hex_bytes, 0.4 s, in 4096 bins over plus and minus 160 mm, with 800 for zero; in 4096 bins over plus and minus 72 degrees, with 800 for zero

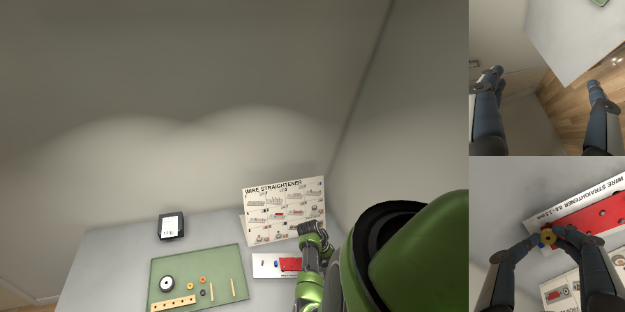R 351 967 437, 0 100 0, -94 0 34, 17, tips 0 -17 145, 12 16 146, -12 18 147. L -427 734 91, -48 67 56, 44 74 -51, 126, tips 0 75 145, 12 -74 147, -12 -74 147. Base. Camera 1838, 0 63 77, 100 0 0

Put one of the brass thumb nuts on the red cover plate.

7FB803866800800800FAF800800800800800800800800800800800800800800800000800800800800800800800800800800800800
